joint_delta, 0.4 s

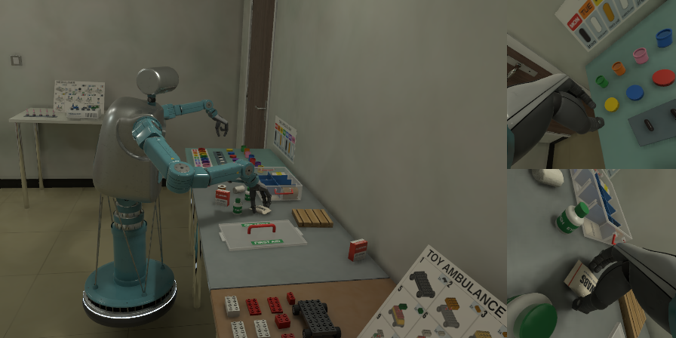R joints 57 62 -48 98 68 -53 -17, 579 -340 799, 14 -16 -98, 75 66 0, 70, tips 15 4 124, 21 89 125, 4 89 125. L joints 62 75 -34 61 79 -62 -10, 544 656 892, 1 0 -100, -98 -21 -1, 12, tips 15 -28 124, 15 -66 126, 6 -43 74. Torso joints 200. Base. Camera 162 -1910 1482, 22 93 -30, 98 -21 7

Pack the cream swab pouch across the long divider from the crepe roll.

R496499499496499505497493t500505500i500494500m500494500 L500500500500500500500499t500500500i500500500m500500500 B500500500
